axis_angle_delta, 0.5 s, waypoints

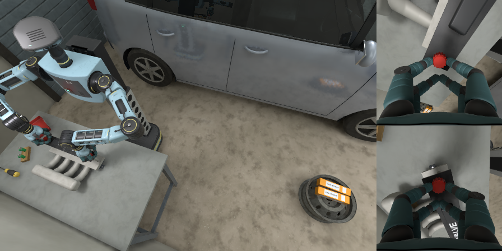R 398 -147 974, 1 0 -100, -95 32 -1, 20, tips 19 -19 130, 19 17 130, -19 6 127, -19 -6 126. L 389 182 973, 1 0 -100, -90 -44 -1, 20, tips 18 19 130, 19 -18 131, -19 -6 127, -19 6 127. Base. Camera 511 877 1950, -42 -21 -88, -34 94 -6

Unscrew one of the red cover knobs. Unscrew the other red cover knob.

right position: -1.4 -0.1 -0.1; rotation: 0.00 0.00 1.00 45.0; gripper: 0.5; thumb: 0.0 1.9 -0.8; index: 0.0 -3.0 -1.5; middle: 0.0 -1.6 -0.9; ring: 0.0 1.6 -0.9
left position: -0.9 -1.1 0.0; rotation: -0.01 0.00 1.00 44.8; gripper: 0.5; thumb: 0.1 -1.5 -0.6; index: 0.0 2.5 -1.1; middle: 0.0 1.1 -0.6; ring: 0.0 -1.1 -0.6
base: 0.0 0.0 0.0
